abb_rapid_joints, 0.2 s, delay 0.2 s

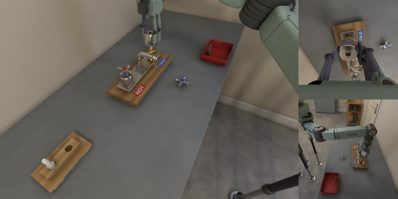R joints 51 104 -86 60 -80 101 103, 827 -216 906, -1 0 -100, -100 4 1, 50. Torso joints 572. Base. Camera 445 286 1243, 40 -50 -77, -80 -60 -3
MoveAbsJ [50.5,103.8,-85.6,59.7,-80.0,101.0,102.9], vmax, fine, tool0;
g_MoveTo 50.4;
Set_torso [572.3];
Set_base [0.0,0.0,0.0];

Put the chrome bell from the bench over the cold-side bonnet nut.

MoveAbsJ [51.6,102.6,-86.0,61.7,-80.5,99.6,103.5], vmax, fine, tool0;
g_MoveTo 42.9;
